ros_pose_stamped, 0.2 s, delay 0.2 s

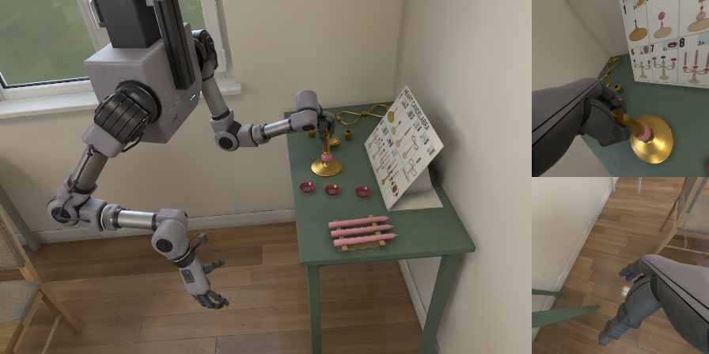R 242 -297 70, 36 55 -75, 26 -84 -48, 96, tips 15 -12 123, 26 105 124, 5 106 125, -16 106 122, -40 102 103. L 433 374 151, 0 0 -100, -34 -94 0, 23, tips 15 -28 125, 22 -65 125, 5 -66 125, -11 -40 66, -27 -38 59. Base. Camera 661 -943 1033, -28 73 -62, 96 27 -10
right_pose: {position: {x: 0.2419, y: -0.2970, z: 0.0701}, orientation: {x: -0.934, y: -0.075, z: -0.214, w: 0.277}}
right_gripper: {position: 0.0960}
right_thumb: {thumb_x: 0.0150, thumb_y: -0.0121, thumb_z: 0.1231}
right_index: {index_x: 0.0259, index_y: 0.1055, index_z: 0.1244}
right_middle: {middle_x: 0.0050, middle_y: 0.1064, middle_z: 0.1253}
right_ring: {ring_x: -0.0161, ring_y: 0.1062, ring_z: 0.1217}
right_little: {little_x: -0.0397, little_y: 0.1020, little_z: 0.1032}
left_pose: {position: {x: 0.4335, y: 0.3742, z: 0.1508}, orientation: {x: 0.985, y: -0.174, z: -0.002, w: 0.000}}
left_gripper: {position: 0.0229}
left_thumb: {thumb_x: 0.0152, thumb_y: -0.0276, thumb_z: 0.1245}
left_index: {index_x: 0.0221, index_y: -0.0655, index_z: 0.1253}
left_middle: {middle_x: 0.0050, middle_y: -0.0655, middle_z: 0.1253}
left_ring: {ring_x: -0.0113, ring_y: -0.0401, ring_z: 0.0661}
left_little: {little_x: -0.0270, little_y: -0.0375, little_z: 0.0592}
base: {forward: 0.0000, left: 0.0000, turn_left: 0.000}

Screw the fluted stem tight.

right_pose: {position: {x: 0.2420, y: -0.2968, z: 0.0701}, orientation: {x: -0.934, y: -0.075, z: -0.215, w: 0.277}}
right_thumb: {thumb_x: 0.0150, thumb_y: -0.0120, thumb_z: 0.1231}
right_index: {index_x: 0.0259, index_y: 0.1054, index_z: 0.1244}
right_ring: {ring_x: -0.0161, ring_y: 0.1062, ring_z: 0.1218}
left_pose: {position: {x: 0.4336, y: 0.3747, z: 0.1511}, orientation: {x: 0.958, y: -0.287, z: -0.002, w: 0.001}}
left_gripper: {position: 0.0067}
left_thumb: {thumb_x: 0.0153, thumb_y: -0.0351, thumb_z: 0.1227}
left_index: {index_x: 0.0221, index_y: -0.0622, index_z: 0.1243}
left_middle: {middle_x: 0.0050, middle_y: -0.0616, middle_z: 0.1250}
left_ring: {ring_x: -0.0113, ring_y: -0.0400, ring_z: 0.0647}
left_little: {little_x: -0.0272, little_y: -0.0376, little_z: 0.0589}
base: {forward: 0.0001, left: -0.0001, turn_left: 0.000}
